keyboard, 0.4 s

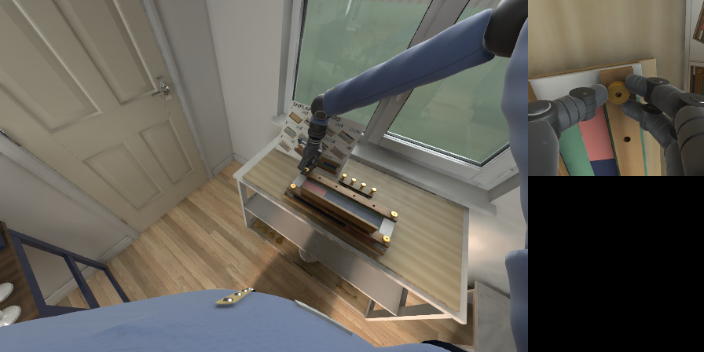R 222 683 627, -1 100 0, 77 0 64, 16, tips 0 -20 177, 15 19 178, -15 18 178. Base. Camera 1515, 0 76 64, 100 0 0

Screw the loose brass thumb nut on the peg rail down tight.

> a1 e7 x16 thumb 0 7 -4 index 0 -5 -2 middle 0 -5 -2
